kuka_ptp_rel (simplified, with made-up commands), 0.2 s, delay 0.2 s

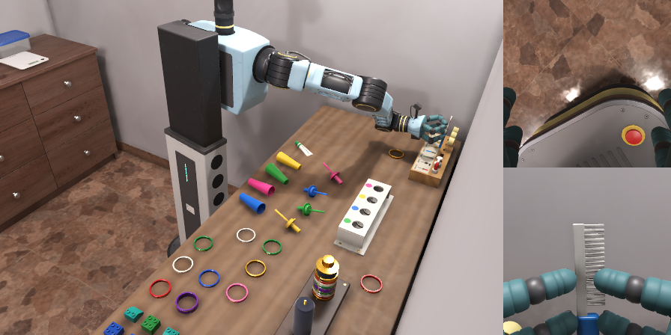R joints 73 61 -116 73 0 -97 -137, 486 -656 924, 18 -98 13, -98 -18 -3, 10, tips 19 -14 107, 19 12 107, -19 15 108, -19 -15 108. L joints 27 26 -122 64 -149 43 59, 145 252 429, -8 23 -97, 82 -54 -19, 112, tips 19 66 131, 19 -66 131, -19 -66 131, -19 66 131. Torso joints 665. Base. Camera -891 -974 1665, 60 54 -59, 67 -74 0

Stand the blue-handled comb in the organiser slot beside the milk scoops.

R: PTP_REL {A1 -0.17, A2 -0.07, A3 0.03, A4 -0.09, A5 0.00, A6 -0.01, A7 0.15}
R: GRIP(10.1)
